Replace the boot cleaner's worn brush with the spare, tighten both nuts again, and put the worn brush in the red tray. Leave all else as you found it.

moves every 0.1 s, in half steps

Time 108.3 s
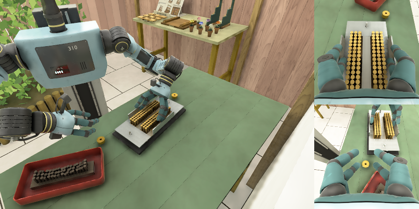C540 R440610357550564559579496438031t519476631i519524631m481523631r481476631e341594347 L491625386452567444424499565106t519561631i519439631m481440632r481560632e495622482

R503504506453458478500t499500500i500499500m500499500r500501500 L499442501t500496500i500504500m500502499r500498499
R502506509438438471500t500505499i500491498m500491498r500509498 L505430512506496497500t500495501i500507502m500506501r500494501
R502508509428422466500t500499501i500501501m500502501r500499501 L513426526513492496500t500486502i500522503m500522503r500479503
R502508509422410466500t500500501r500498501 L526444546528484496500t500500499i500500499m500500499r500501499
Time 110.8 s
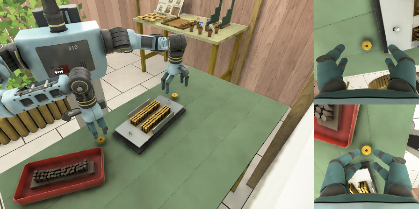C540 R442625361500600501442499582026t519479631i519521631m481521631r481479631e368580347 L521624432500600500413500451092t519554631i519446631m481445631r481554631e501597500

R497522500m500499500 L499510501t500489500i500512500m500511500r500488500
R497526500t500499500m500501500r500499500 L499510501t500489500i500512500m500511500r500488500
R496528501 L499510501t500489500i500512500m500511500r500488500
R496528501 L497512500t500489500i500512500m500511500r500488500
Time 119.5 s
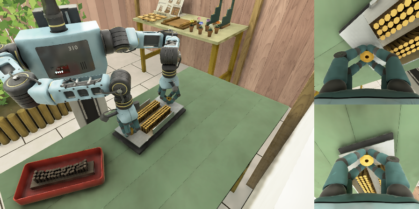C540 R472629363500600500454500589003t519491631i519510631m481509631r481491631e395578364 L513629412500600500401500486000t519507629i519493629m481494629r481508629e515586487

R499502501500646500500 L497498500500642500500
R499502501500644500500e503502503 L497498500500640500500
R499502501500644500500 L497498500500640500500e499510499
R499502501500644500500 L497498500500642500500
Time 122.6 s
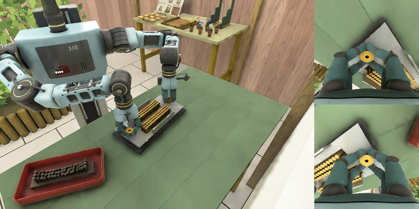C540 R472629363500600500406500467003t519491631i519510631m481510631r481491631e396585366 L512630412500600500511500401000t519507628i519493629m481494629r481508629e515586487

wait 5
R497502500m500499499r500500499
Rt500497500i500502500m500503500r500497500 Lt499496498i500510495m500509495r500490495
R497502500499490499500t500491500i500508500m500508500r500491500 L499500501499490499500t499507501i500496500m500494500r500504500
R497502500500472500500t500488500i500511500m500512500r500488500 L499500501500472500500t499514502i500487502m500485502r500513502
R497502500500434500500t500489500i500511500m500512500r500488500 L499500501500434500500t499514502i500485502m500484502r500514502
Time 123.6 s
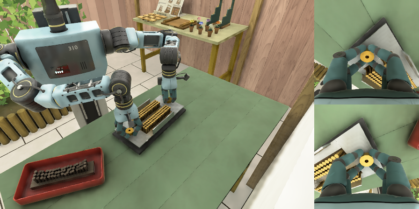C540 R472629363500600500408500461016t519483631i519515631m481515631r481485631e396585366 L512630412500600500517500401007t519512629i519490629m481490629r481511629e515586487

R499500501500398500500t500494500r500492500 L499498501500398500500t499513502i500485502m500484502r500515502
R499498501500372500500t500498500i500503500m500503500r500497500 L497498500500372497500t500505501i500493501m500492501r500509501
R497498503500362500500 L496498501501362499500t500500501i500498500m500498500r500502500e503496497
R496498501500358500500e497488497 L496498501500356500500t500498500i500501500m500501500r500499500
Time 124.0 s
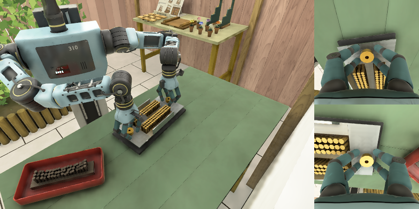C540 R472629363500600500450500413028t519478631i519522631m481522631r481478631e396584366 L512630412500600500573500432030t518523631i519477631m481477631r481524631e515587487

R496498501501356499500 L497498500500356500500
R497498500501356499500 L499498501500354500500
R497500500500356500500 L499498501500354500500r500499500
R497500503500356500500e501486499 L499500501500354500500
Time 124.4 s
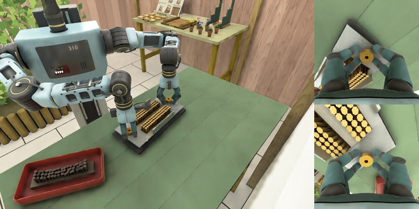C540 R472629363500600500520500402028t519478631i519522631m481522631r481478631e395582365 L512630412500600500600500498028t518522631i519478631m481478631r481522631e515587487

R497498503500356500500 L497498500499356499500
R497498500500356500500 L497498500501356499500
R497498500500356500500 L497498500500356500500e501498499
R497500500500356500500 L499498501500354500500
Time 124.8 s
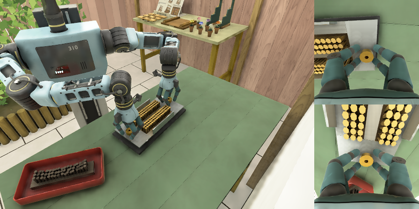C540 R472629363500600500591500458028t519478631i519522631m481522631r481478631e395581364 L512630412500600500561500579028t518522631i519478631m481478631r481522631e515588486

R496498501500356500500 L499500501499354499500
R497498503500356500500 L499498501499354499500
R497498503500356500500e503486500 L497498500500356500500
R499498501500356500500 L497498500500356500500e501500499
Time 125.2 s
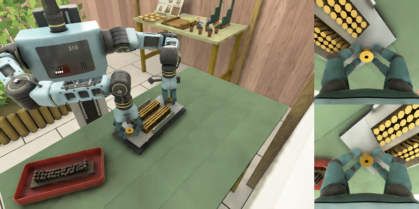C540 R472630363500600500596500529028t519478631i519522631m481522631r481478631e395580364 L513630412500600500492500600028t518522631i519478631m481478631r481522631e515589486

R497498500500356500500 L497500500500356500500
R497498500500356500500 L497498503500354500500
R496500501500356500500 L497498503499354499500e499502499
R497500503500356500500 L497498503499354499500
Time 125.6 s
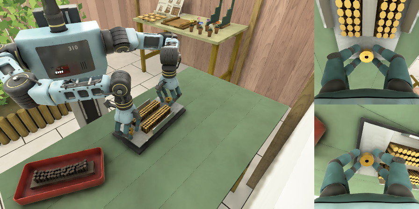C540 R472629363500600500533500594028t519478631i519522631m481522631r481478631e395578364 L513630412500600500414500552028t518522631i519478631m481478631r481522631e515589486

R497498503500356500500 L497498500499356499500
R499498501500356500500 L497498500500356500500
R499498501500356500500 L497496500500356500500e501500499
R496498501500356500500 L499496501500354500500
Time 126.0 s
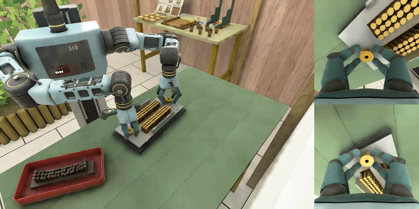C540 R472629363500600500453500588028t519478631i519522631m481522631r481478631e395578364 L512629411500600500404500472028t518522631i519478631m481478631r481522631e515590486

R496496501499358499500e501492499 L499496501500358500500
R496496501499374499500 L499496501500372500500
R497496500499396499500 L496496501501396499500
R499498501500434500500 L496496501501432499500
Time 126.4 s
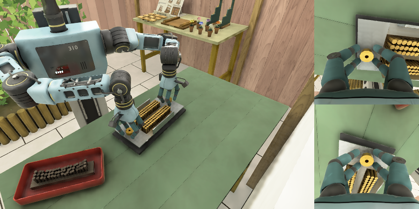C540 R472629363500600500406500533028t519478631i519522631m481522631r481478631e395577363 L513629411500600500449500414028t518522631i519478631m481478631r481522631e514591486

R499498501500466500500
R497498503
hold
hold
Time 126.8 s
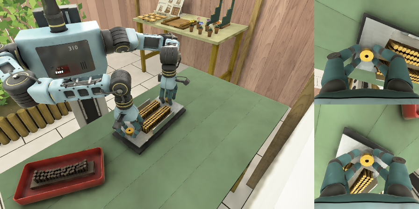C540 R472629363500600500402500519028t519478631i519522631m481522631r481478631e395577364 L512629411500600501463501407028t518522631i519478631m481478631r481522631e515591486

L499498501499500499500
hold
hold
L497498500500500500500
hold
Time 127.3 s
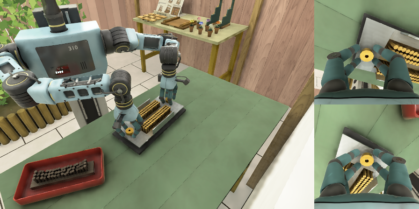C540 R472629363500600500402500519028t519478631i519522631m481522631r481478631e395577364 L513629411500600500463500407028t518522631i519478631m481478631r481522631e514591486

hold
hold
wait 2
R494498500
hold
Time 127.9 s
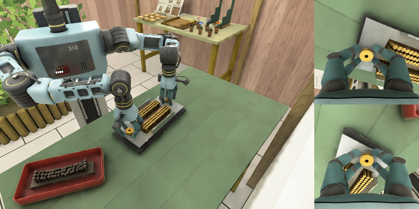C540 R472629363500600500402500519028t519478631i519522631m481522631r481478631e395577363 L512629411500600500463500407028t518522631i519478631m481478631r481522631e515591486

hold
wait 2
Rt500510500i500495500m500495500r500510500 Lt500495500i500510500m500510500r500490500
hold
Rt500505500i500495500m500495500r500504500 Lt500495500i500505500m500505500r500495500
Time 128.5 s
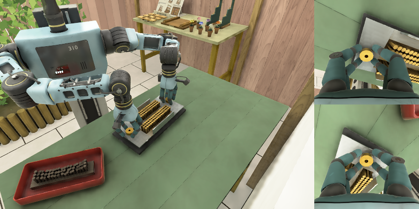C540 R472629363500600500402500519018t519485631i519519631m481519631r481484631e395577363 L512629411500600500463500407018t518518631i519484631m481484631r481516631e515591486

R497500503500502500500t500503500i500495500m500495500r500504500 L497500503500502500500t500495500i500504500m500504500r500496500
R497500503500512500500i500495500m500495500 L497500503500512500500t500497500i500501500m500501500r500499500
R499498501500528500500t500504499i500494498m500494498r500506498 L499498501500528500500t500495497i500510496m500510496r500490496
R497498500500564500500t500512495i500483492m500483492r500517492 L499498501500566500500t500489494i500520490m500520490r500480490
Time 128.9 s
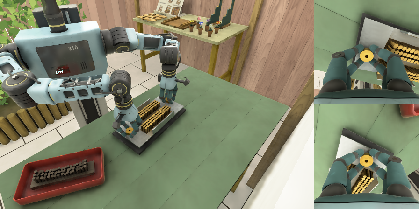C540 R472629363500600500403500525010t519487631i519513631m481514631r481487631e395577363 L512629412500600500457500410011t518514631i519487631m481488630r481513631e514591486

R496498501500602500500t500513494i500481491m500481491r500519491e501498501 L499498501500602500500t500488494i500522489m500520490r500478489e503488500
R496498501500628500500t500511495i500485493 L497498500500628500500t500487494i500522488m500522488r500477487
R496496501500638500500m500487494 L497496500500640500500t500487495i500522488m500521488r500477487
R497496500500642500500t499507497i500489495m500488495r500513494 L497496500500644500500i500521488
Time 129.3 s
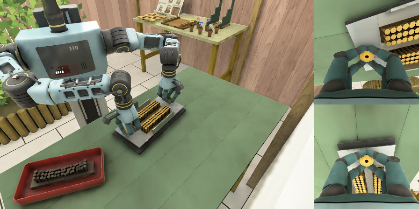C540 R472629363500600500437500578000t519493629i519507628m481509629r481492629e395577363 L513629412500600501411500454000t519508628i519493628m481494628r481508629e515590486

R497496500500644500500t499505498i500491496m500490496r500511495e501500504 L497496500500646500500t500490495i500520489m500519489r500479488
R496496501499644499500t499503499i500493497m500492497r500509496 L496496501500646500500t499491496i500518491m500517491r500481490
R496498501499644499500t500502500i500494498m500493498r500507498 L496496501500644500500t499493497i500515493m500515493r500484492
R496498501500644500500t500501500i500496499m500495498r500506498 L496496501501644501500t499495498i500513494m500513494r500486494e503492500
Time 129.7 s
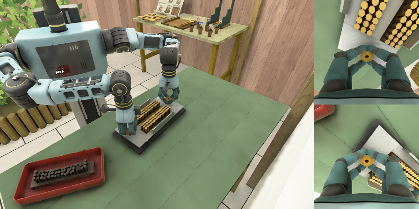C540 R472629363500600500515500599000t519493629i519508629m481509629r481492629e395578363 L513629411501600500406500535000t519508628i519493629m481493629r481508629e515590486

R497498500500644500500i500497499m500496499r500505499 L496496501501644501500t499496499i500512495m500511495r500487495
R497498500500644500500t499500500i500498500m500498499r500503499 L496498501501646501500t499497499i500510495m500510495r500489495
R496498501500644500500t499499501i500499500m500499500r500502500e504504504 L496498501500646500500i500509496m500508496r500491496
R497500500500644500500t499498500i500500501r500501499 L497498503500646500500t499498500i500507498m500506498r500493497
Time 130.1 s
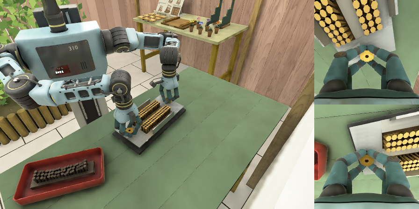C540 R472629363500600500583500556001t519492630i519509630m481510630r481491630e395579364 L513629411500600500463500593000t519508629i519492629m481493629r481508630e515589486

R497500500500646500500t499498500i500501500m500499500r500500499 L497498503500646500500t500499500i500505498m500504498r500495498e500494500
R497500500500646500500m500500501 L497498503501646501500t500500501i500504499m500503499r500496499
R497500500499644499500t500498501r500499500e499504501 L499500501501646501500t500501500i500502499m500502499r500498499
R494498500499644499500t500499501r500501500 L499500501500644500500t499501501i500501500m500501500r500499500
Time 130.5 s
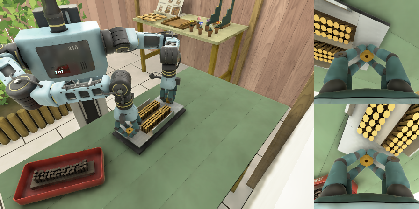C540 R472629363500600500597500476002t519490630i519509630m481510630r481490630e395580364 L513629411500600500545500589002t519509630i519491630m481492630r481509630e515588486

R494498500500644500500i500500501m500499499 L497500503500644500500t499502501i500501500m500499500r500499500e501492501
R497500500500644500500m500499499 L497500503500644500500i500500499r500500499
R497500500500644500500i500501500m500500499 L499500501500646500500i500500499m500499500r500501500
R496500501500644500500m500501500r500501500e500506503 L499500501500646500500i500499500
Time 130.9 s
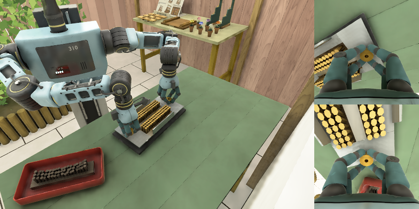C540 R472629363500600500548500412003t519490631i519509630m481510630r481490630e395582365 L513629411500600500596500527004t519510630i519490630m481491630r481510630e515587487

R496500501500644500500r500500499 L499500501500646500500
R496500501500644500500i500502501r500499500 L497500500500646500500t500502501m500499501
R496500501500644500500t500499500 L496500501500646500500
R496500501500644500500 L497500503500646500500e501492501
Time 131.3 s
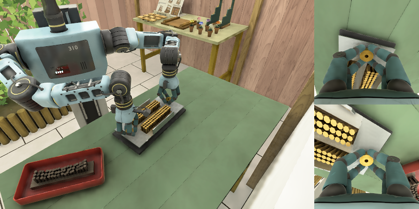C540 R472629363500600500467500406004t519490631i519510630m481511630r481489630e395583365 L512629411500600500584501446005t519510631i519489630m481491630r481510630e515587486

R496500501500642500500 L499500501499642499500
R496500501500626500500e506504503 L499500501499626499500
R499500501499604501500t499501500i500501500r500502500 L499500501500604500500
R499500501499568501500i500499500m500499500 L499500501500568500500m500498500
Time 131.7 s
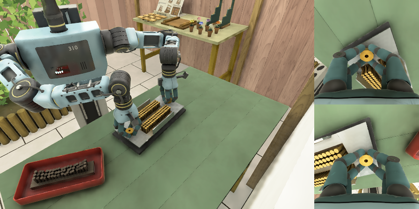C540 R472629363500600501415500447005t519489630i519510630m481511630r481489630e395584365 L512629411500600500532500405006t519511631i519489630m481491630r481510630e515586487

hold
hold
Ri500501500 Lm500498501
Rm500501500r500501500
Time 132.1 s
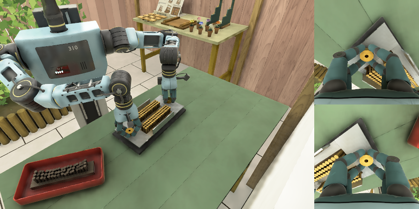C540 R472629363500600500406500466004t519489631i519510630m481511630r481490631e396585366 L512629411500600500511500401006t519511631i519489630m481491630r481510630e515586487

Rt500499500
Ri500502500r500499500 Lt499502500i500499501m500498501r500502501
Rt500496500i500504500m500503500r500496500 Lt499504500i500496501m500495501r500504501
R497500500500494500500t500493501i500508501m500507501r500492500 L499500501500494500500t500507500i500493501m500491501r500508501
R497498500500484500500t500492501i500508501m500507501r500492501 L499500501500484500500t500507501i500492501m500490501r500508501
